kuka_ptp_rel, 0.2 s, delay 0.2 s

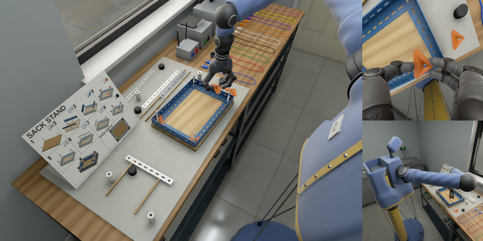R joints 116 72 -130 127 -73 -4 -80, 539 -464 134, 1 1 -100, -75 -66 -1, 32, tips 0 -29 159, 15 25 160, -15 26 160. Torso joints 801. Base. Camera 369 443 987, 24 -59 -77, -94 -35 -2

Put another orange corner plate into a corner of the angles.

PTP_REL {A1 -0.26, A2 1.89, A3 0.08, A4 0.76, A5 -0.70, A6 -0.76, A7 2.47}
GRIP(17.3)
